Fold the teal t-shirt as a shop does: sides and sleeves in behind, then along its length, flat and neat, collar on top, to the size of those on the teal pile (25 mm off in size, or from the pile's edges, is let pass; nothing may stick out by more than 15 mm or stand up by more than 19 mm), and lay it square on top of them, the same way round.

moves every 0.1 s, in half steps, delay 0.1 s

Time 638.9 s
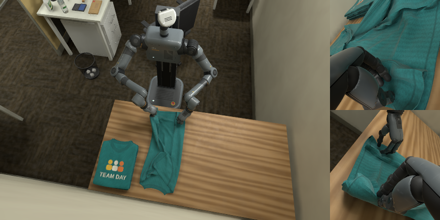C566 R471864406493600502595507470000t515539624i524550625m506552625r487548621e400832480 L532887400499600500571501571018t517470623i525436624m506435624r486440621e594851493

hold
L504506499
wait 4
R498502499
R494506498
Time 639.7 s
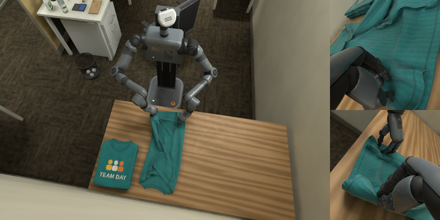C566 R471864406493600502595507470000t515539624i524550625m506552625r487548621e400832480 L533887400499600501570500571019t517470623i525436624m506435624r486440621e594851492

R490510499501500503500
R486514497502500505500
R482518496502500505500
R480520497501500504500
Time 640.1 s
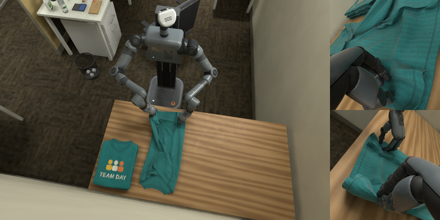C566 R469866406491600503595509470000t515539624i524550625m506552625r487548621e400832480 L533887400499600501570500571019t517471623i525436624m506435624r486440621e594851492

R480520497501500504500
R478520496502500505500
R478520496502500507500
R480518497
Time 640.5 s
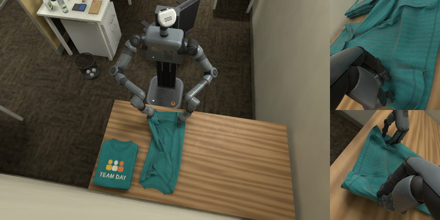C566 R464870405488599504595513470000t515539624i524550625m506552625r487548621e399833481 L533887400499600501570500571019t517471623i525436624m506435624r486440621e594851492

R482518498501502504500
R484516497501502504500
R488512498501500503500
R492506497501500503500
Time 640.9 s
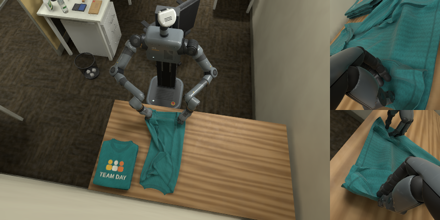C566 R460874405485599505594516469000t515539624i524550625m506552625r487548621e398833482 L533887400499600501570500571019t517471623i525436624m506435624r486440621e594851492

R496502499
hold
hold
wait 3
R504502499
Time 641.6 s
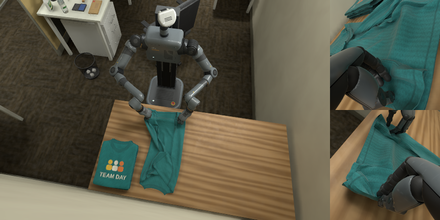C566 R459875405483598505594517469000t515539624i524550625m506552625r487548621e398833482 L533887400499600501570500571019t517471623i525436624m506435624r486440621e594851492

R506502500
R509500499
R509500499
R509500499
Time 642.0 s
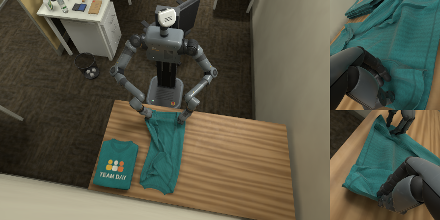C566 R460875405484598505594517469000t515539624i524550625m506552625r487548621e399833482 L533887400499600501570500571019t517471623i525436624m506435624r486440621e594851492

R506500500500498500500
R504500499
hold
hold
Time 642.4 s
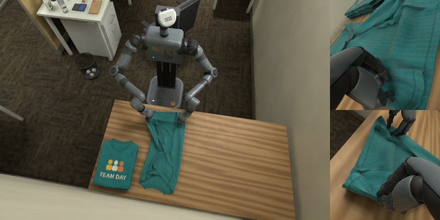C566 R461875405484598505594517470000t515539624i524550625m506552625r487548621e399833481 L533887400499600501570500571019t517471623i525436624m506435624r486440621e594851492

hold
hold
hold
R501502498
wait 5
L503502499501502498500t500499500i500501500m500501500
L503494499t501493499i500504499m500503500
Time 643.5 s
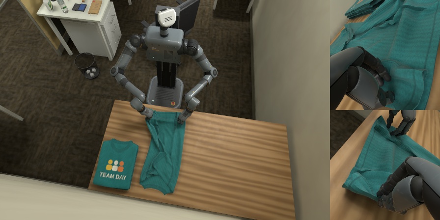C566 R461875405484598505594517470000t515539624i524550625m506552625r487548621e399833481 L533887400499600501570500571019t517471623i525436624m506435624r486440621e594851492

L503482499500504500500t501485496i499509498m500505499r500501500
L501466498498508499500t502482494i499511497m500506498
L499456496498510499500t501488496i499507498m500505499r500502500
L500452494498510499500t499512504i501493502m500497502r500496500
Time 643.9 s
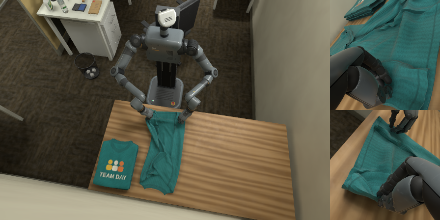C566 R461875404483598505594517470000t515539624i524550625m506552625r487548621e399833481 L533884400500600501573500568000t518457620i524444623m506440623r486441621e596849491

L501452490500510500500m500495502
L503470491
hold
hold
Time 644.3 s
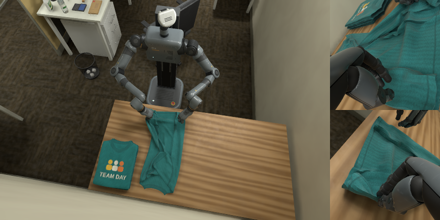C566 R461875404483598505594517470000t515539624i524550625m506552625r487548621e399833481 L534874398500600500577500564014t517468623i525438625m506437625r486437621e597846487

R504496501 L502498501r500499500
R506492502 L504496501t500506500i501494500m500494500r499494500
R513486505 L507492505500498500500t500512500i501489500m500489500r499489500
R519482507 L511488506t500512500i501489500m500489500r499489500
